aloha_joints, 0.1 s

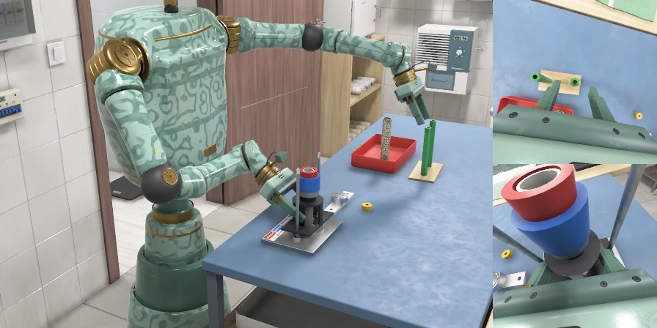R joints 41 21 -82 106 14 -100 115, 470 -44 73, 84 0 -55, 0 -100 0, 75. L joints 83 60 -86 69 99 -65 28, 607 483 193, 48 0 -88, 0 -100 0, 54. Torso joints 421. Base. Camera 1056 -1315 753, -48 80 -37, 86 51 -2
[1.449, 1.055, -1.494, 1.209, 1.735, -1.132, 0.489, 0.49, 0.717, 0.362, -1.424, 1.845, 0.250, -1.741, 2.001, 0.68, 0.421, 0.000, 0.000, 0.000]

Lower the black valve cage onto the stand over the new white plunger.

[1.448, 1.055, -1.494, 1.209, 1.735, -1.130, 0.488, 0.49, 0.712, 0.360, -1.446, 1.808, 0.220, -1.700, 2.015, 0.59, 0.421, 0.000, 0.000, 0.000]
